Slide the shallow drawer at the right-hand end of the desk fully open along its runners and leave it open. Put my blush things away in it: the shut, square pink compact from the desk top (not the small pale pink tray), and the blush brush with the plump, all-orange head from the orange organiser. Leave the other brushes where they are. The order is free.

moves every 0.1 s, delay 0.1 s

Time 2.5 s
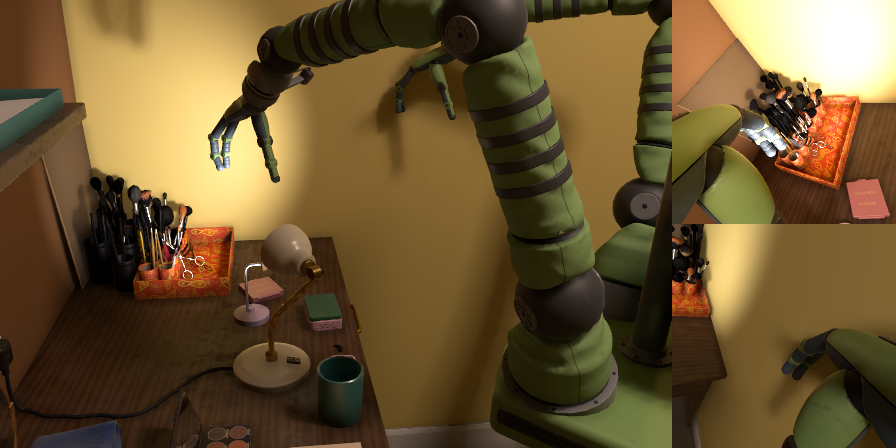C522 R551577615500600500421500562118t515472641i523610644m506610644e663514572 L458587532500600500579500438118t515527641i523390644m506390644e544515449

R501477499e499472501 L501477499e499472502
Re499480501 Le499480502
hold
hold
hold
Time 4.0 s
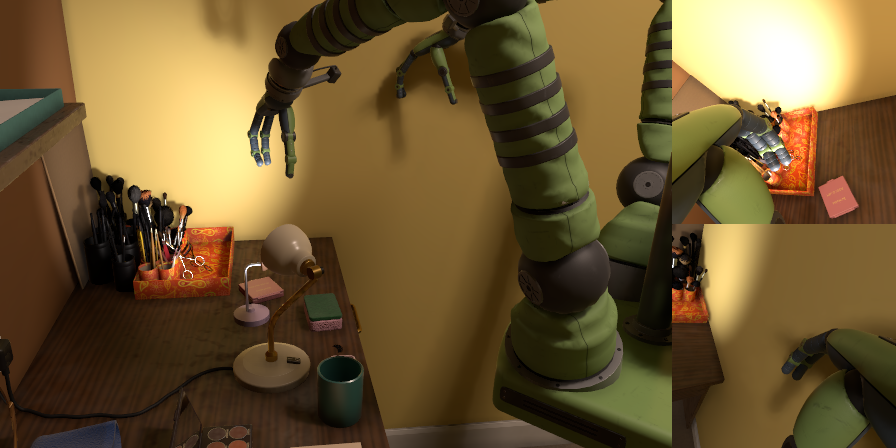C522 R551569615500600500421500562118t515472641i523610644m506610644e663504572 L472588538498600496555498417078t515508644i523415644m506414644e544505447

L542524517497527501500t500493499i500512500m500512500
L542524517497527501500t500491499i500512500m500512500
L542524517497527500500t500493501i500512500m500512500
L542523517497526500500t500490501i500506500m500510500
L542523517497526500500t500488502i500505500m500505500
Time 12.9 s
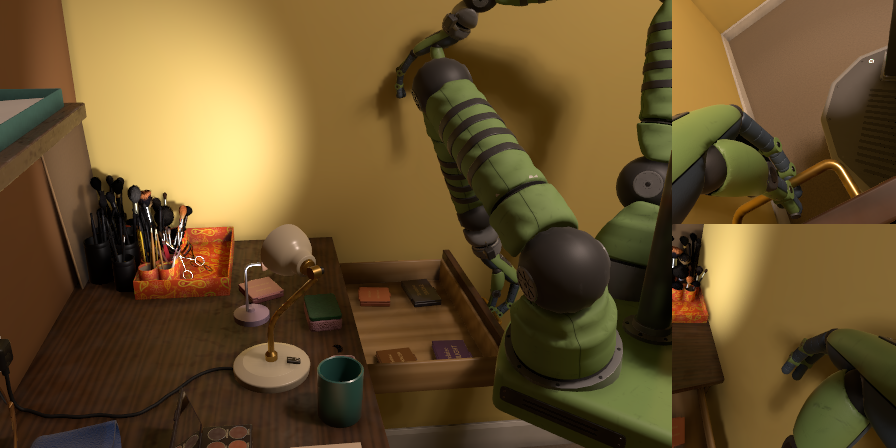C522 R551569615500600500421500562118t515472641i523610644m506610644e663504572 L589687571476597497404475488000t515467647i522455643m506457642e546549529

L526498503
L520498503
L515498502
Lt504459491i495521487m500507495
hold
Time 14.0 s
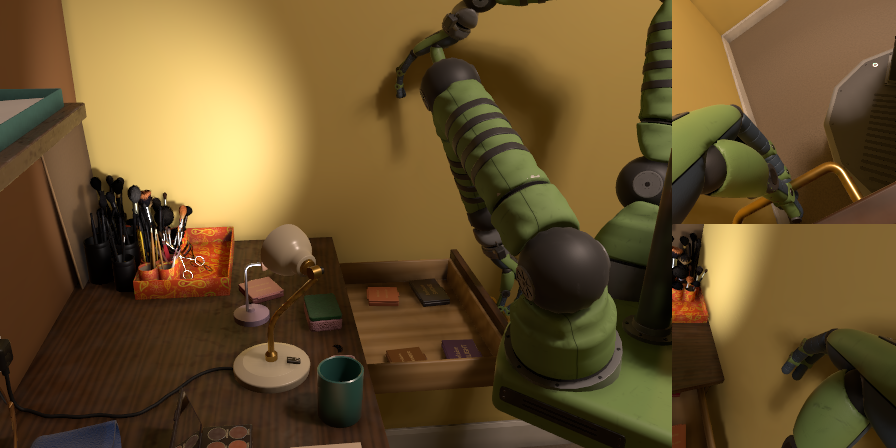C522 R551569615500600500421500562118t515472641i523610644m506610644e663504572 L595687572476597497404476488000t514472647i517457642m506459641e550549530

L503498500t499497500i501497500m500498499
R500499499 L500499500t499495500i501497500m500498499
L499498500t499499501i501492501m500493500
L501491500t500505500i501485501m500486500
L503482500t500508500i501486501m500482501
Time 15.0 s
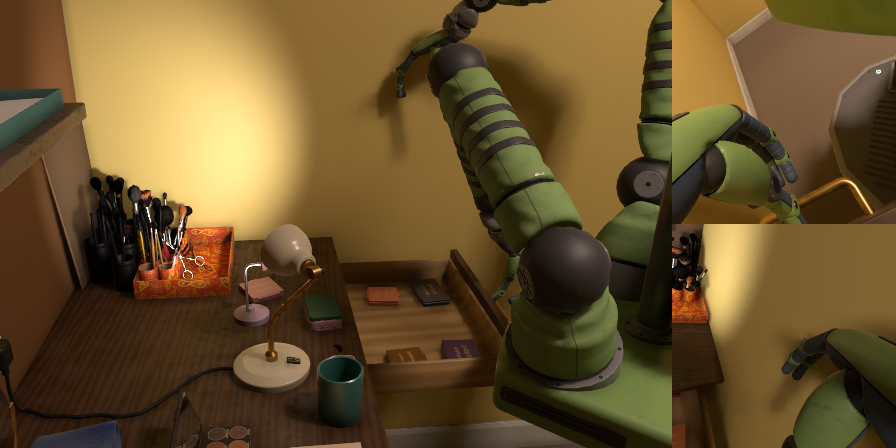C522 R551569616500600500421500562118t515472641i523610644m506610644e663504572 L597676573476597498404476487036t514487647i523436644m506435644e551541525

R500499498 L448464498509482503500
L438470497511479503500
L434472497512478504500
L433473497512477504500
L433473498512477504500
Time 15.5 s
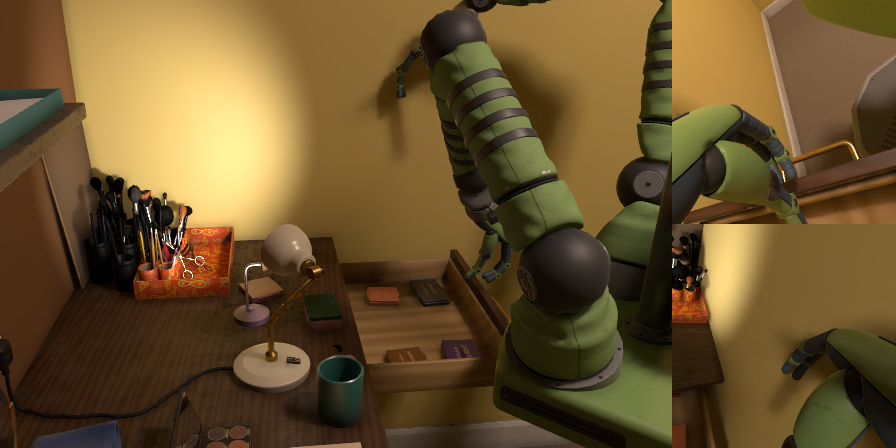C522 R551569615500600500421500562118t515472641i523610644m506610644e663504572 L578661573472596503411476462036t515485647i523433644m506434643e545527510

L433473498512477504500
L433474499512478504500
L434475500512478504500
L435477502512478504500
L435478504512477504500
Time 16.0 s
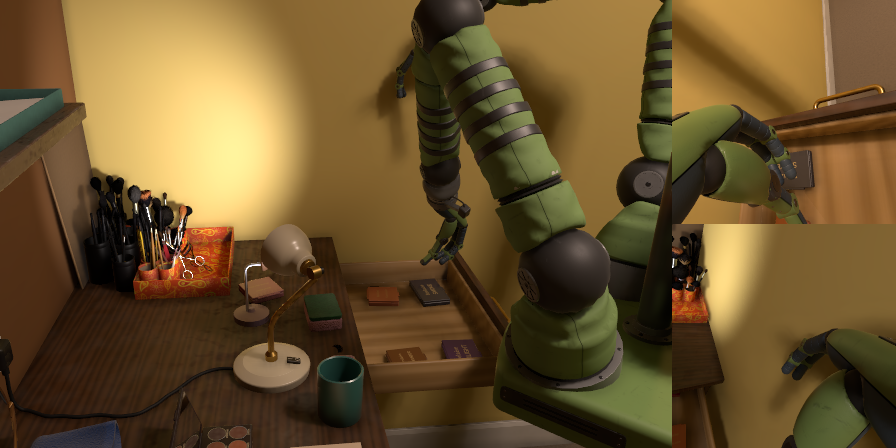C522 R551569615500600500421500562118t515472641i523610644m506610644e663504572 L552651572466593509428480434036t515485647i523433644m506434643e541519495

L436480505512477504500
L437481506512477504500
L438483508512477504500e498497492
L439484510513477504500e498500496
L439486511512477505500e498502501
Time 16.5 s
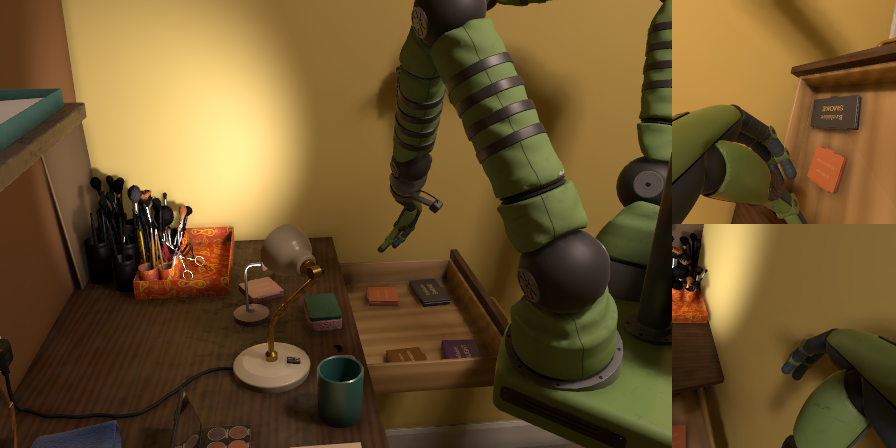C522 R551569615500600500421500562118t515472641i523610644m506610644e663504572 L526644575458590512453489412036t515485647i523433644m506434643e540515488

L440487513512478505500e499504507
L441488514512478505500e500506512
L442489516513477504500
L442490516513477504500
L442491517513477504500
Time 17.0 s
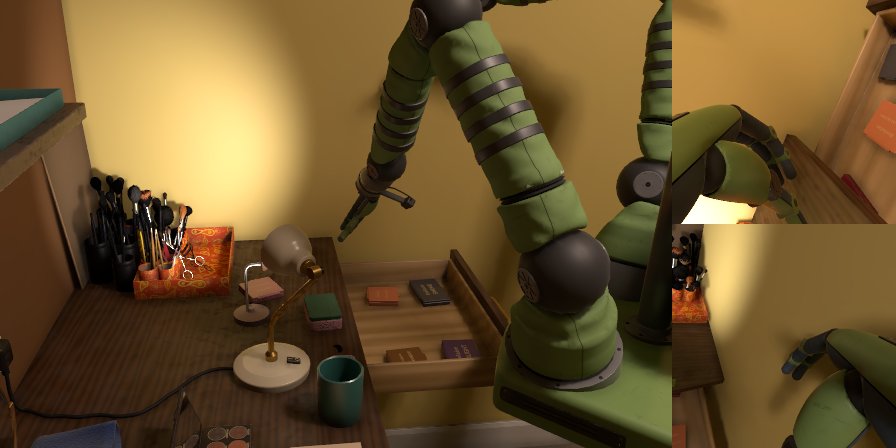C522 R551569615500600500421500562118t515472641i523610644m506610644e663504572 L502639580449585512482503402036t515485647i523433644m506434643e539517490

L443491518512478504500
L443491518512478504500
L443491518512477504500
L442491518512477505500
L443491518512477505500
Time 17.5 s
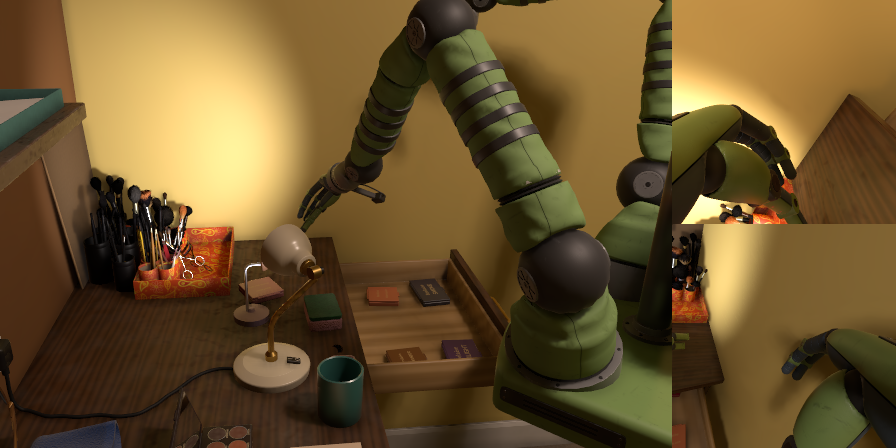C522 R551569615500600500421500562118t515472641i523610644m506610644e663504572 L479635587442581508512519402036t515485647i523433644m506434643e539522499

L443491518512478505500
L443491518513478504500
L442491518513478504500e498532533
L442491518513477504500e498535534
L443491519512477505500e497540534
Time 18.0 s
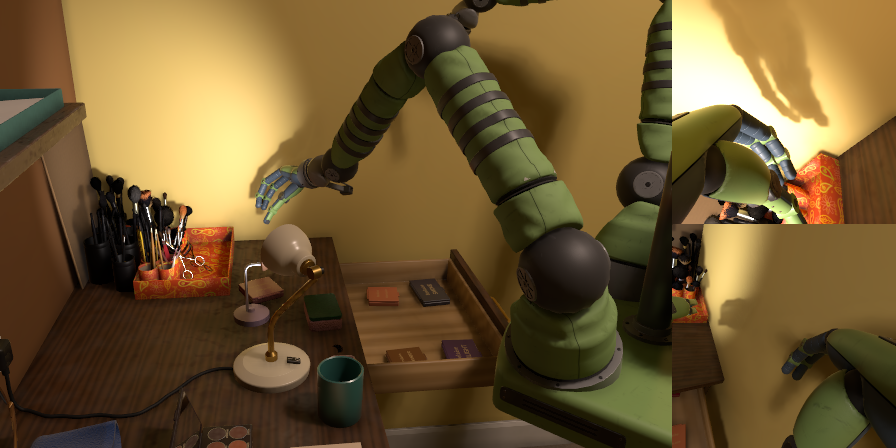C522 R551569615500600500421500562118t515472641i523610644m506610644e663504572 L456632593436577503539535415036t515485647i523433644m506434643e540532511

L443491519512477505500e495544534
L442491519512477505500
L443491519512478504500
L446492518511480504500
L452493515510482503500
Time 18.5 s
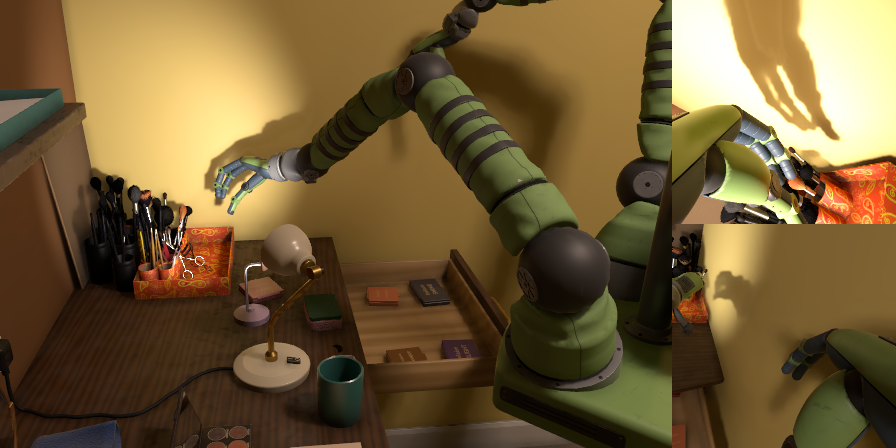C522 R551569615500600500421500562118t515472641i523610644m506610644e663504572 L433628600433574494560550437036t515485647i523433644m506434643e537548524

L462494512509485503500
L471495508507489502500
L483497504504493502500
L491498501
hold
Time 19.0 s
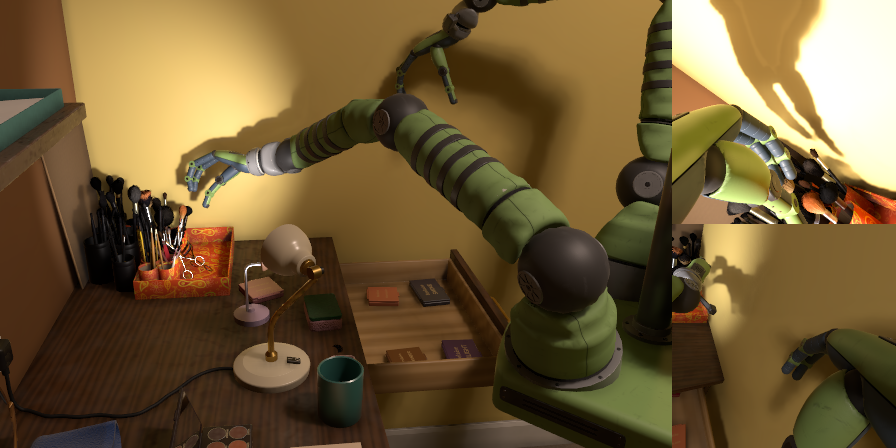C522 R551569615500600500421500562118t515472641i523610644m506610644e663504572 L418626605432572488569558456036t515485647i523433644m506434643e528565528

hold
hold
hold
L497504500
L494510502501500500500
L489516502
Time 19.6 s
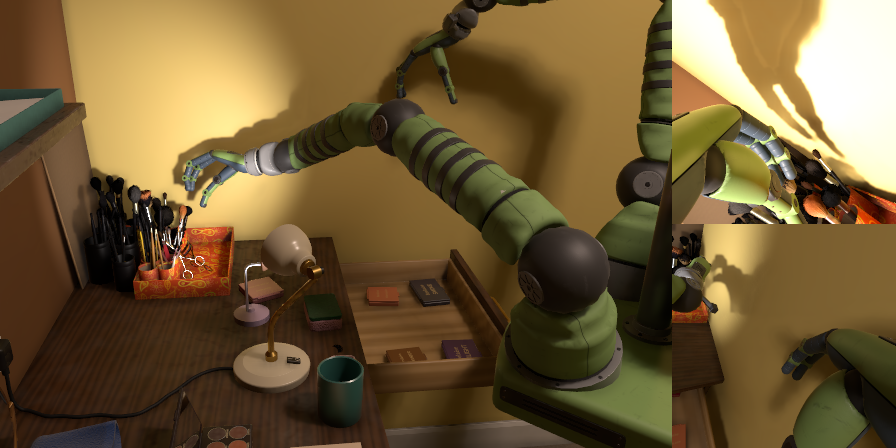C522 R551569615500600500421500562118t515472641i523610644m506610644e663504572 L417626605431572488569558457036t515485647i523433644m506434643e528567528

L486520503
L484520500
L485519499
L485516497
L487514497
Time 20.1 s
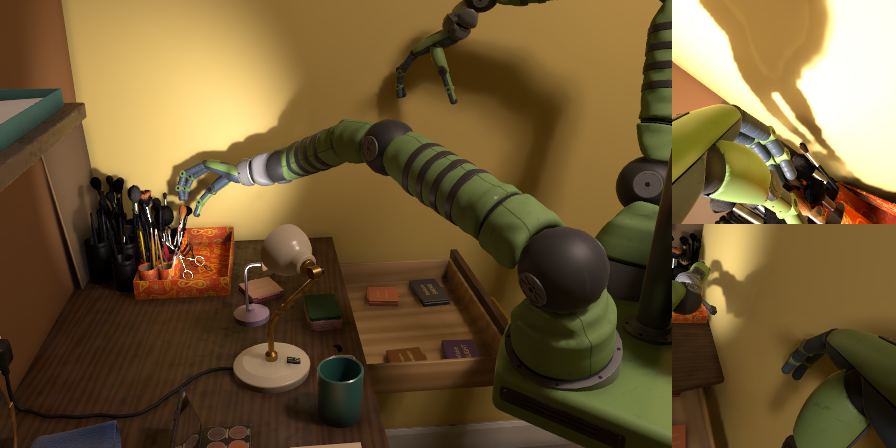C522 R551569615500600500421500562118t515472641i523610644m506610644e663504572 L411634606432572488569558457036t515485647i523433644m506434643e524577528

L491510497
L495505498
hold
Lt500497500i500503500m500502500
Lt500492500i500508500m500508500
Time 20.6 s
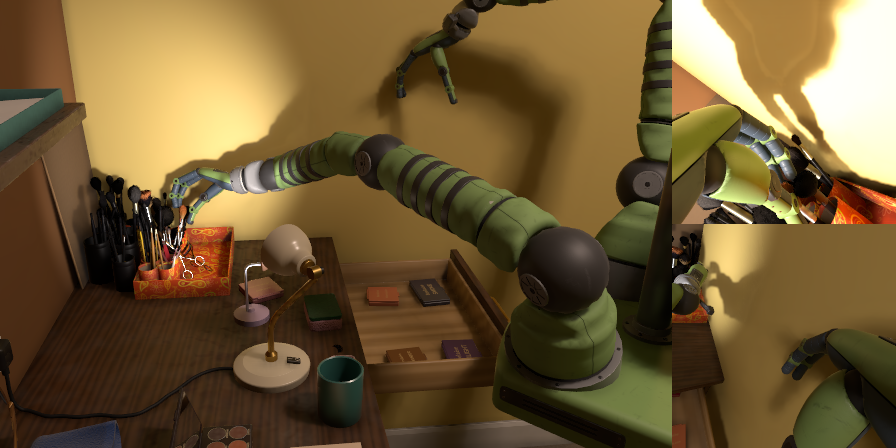C522 R551569615500600500421500562118t515472641i523610644m506610644e663504572 L408638606432572488569559457036t515485647i523433644m506434643e521583528

Lt500492500i500509500
L501499499t500496500i499502499m500501499
Lt500499500i500502500m500501500
Lt500495499i500504500m500504500
Lt500495500i500504501m500504501
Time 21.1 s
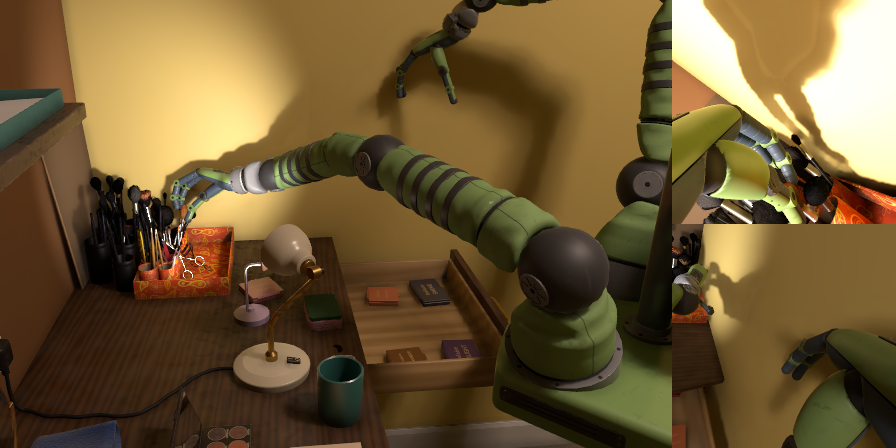C522 R551569615500600500421500562118t515472641i523610644m506610644e663504572 L408638606432572488569559457023t515478647i523440643m506439643e521583528

Lt501500500i499500500m500505500
Lt500499500i499503498m500500499
Lt500494500i499505498m500501499
L500498499m500499499
L500492499m500501500
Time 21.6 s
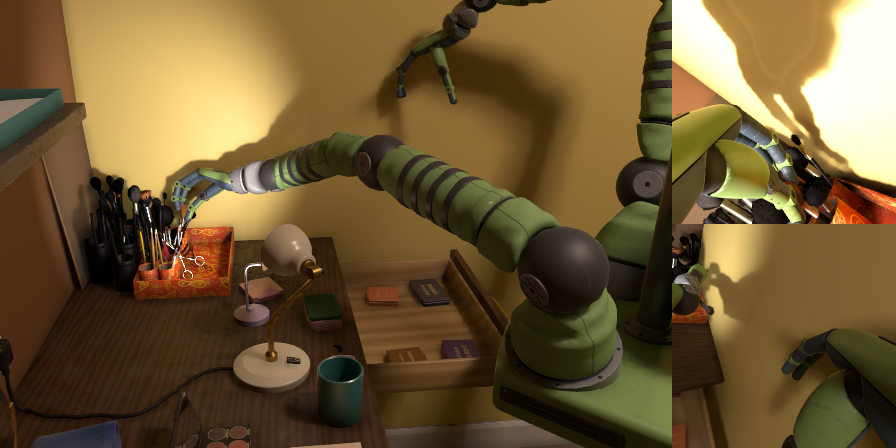C522 R551569615500600500421500562118t515472641i523610644m506610644e663504572 L408638606432572488569559457017t515475646i523443644m506443643e521583528

L501484499m500502499
L502475498t501495500
L503468499
L504460498
L505456499
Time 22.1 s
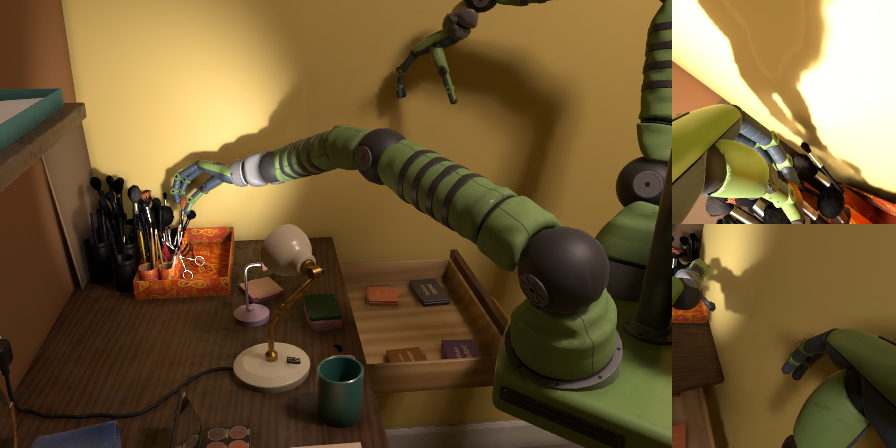C522 R551569615500600500421500562118t515472641i523610644m506610644e663504572 L408632606432572488569559457016t514474646i523443644m506442643e521579527

L505457499
L505465499
L504477499
hold
hold
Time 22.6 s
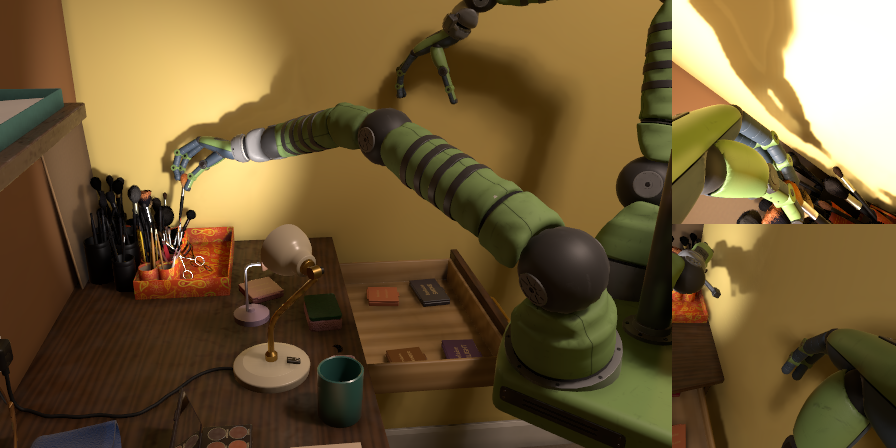C522 R551569615500600500421500562118t515472641i523610644m506610644e663504572 L410618606432572488569559457016t514474646i523443644m506442643e522570525

hold
hold
hold
L507499496501501498500
L516499493501502495500e509475496
L529499489502503491500e515457490
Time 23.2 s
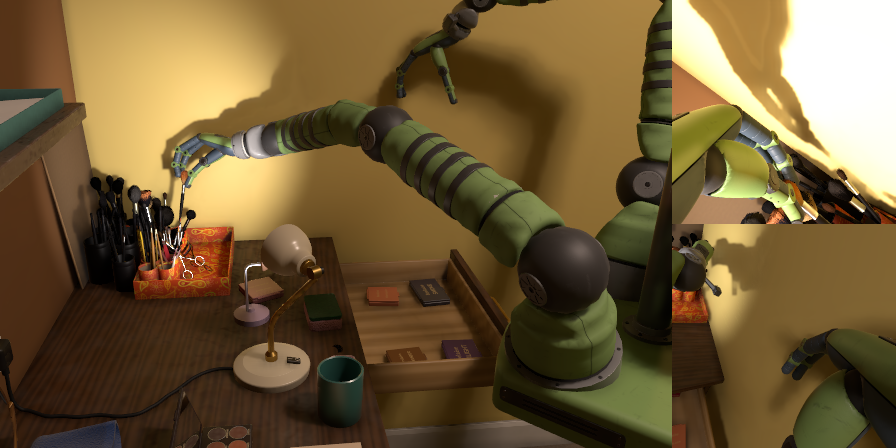C522 R551569615500600500421500562118t515472641i523610644m506610644e663504572 L410617606432572489569558457016t514474646i523443644m506442643e523569525

L542500485503505487500e518444484
L553501481504506483500e518436475
L561502478505507480500e517435468
L567502476505508478500e514438462
L569503476505508477500e511444459
